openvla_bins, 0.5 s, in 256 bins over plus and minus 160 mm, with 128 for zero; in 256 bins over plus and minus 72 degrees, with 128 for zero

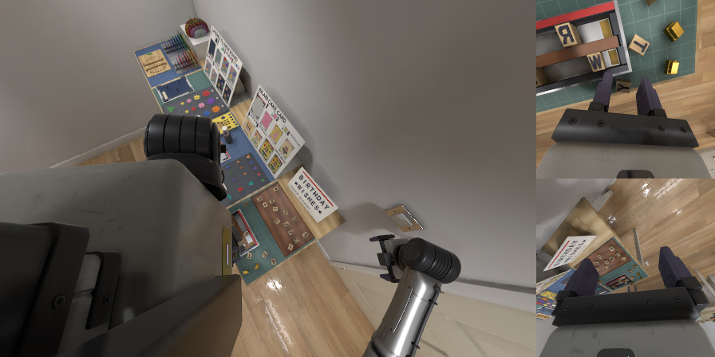R 355 244 555, 0 38 93, 9 92 -37, 94. L -155 354 827, 42 28 86, 13 92 -37, 39. Base. Head 85 68. Camera 1775, 0 -38 -93

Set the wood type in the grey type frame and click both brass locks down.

128 128 128 128 128 128 255 127 132 139 128 128 128 106 128 128 128 128 128
